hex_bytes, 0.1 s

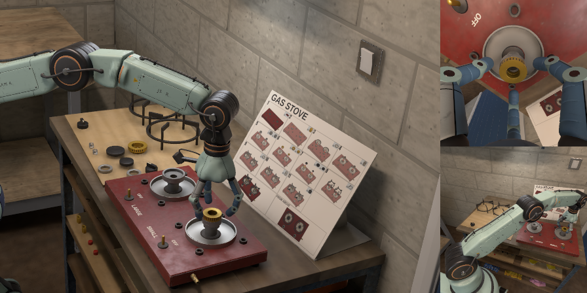R 40 862 1359, 0 100 -1, 72 1 70, 64, tips 0 -41 146, 35 20 147, -35 20 146. Base. Camera 988, 3 46 89, 100 -7 0

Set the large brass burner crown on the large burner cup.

8B28447B5800800800800800800800800800800800800800800800800
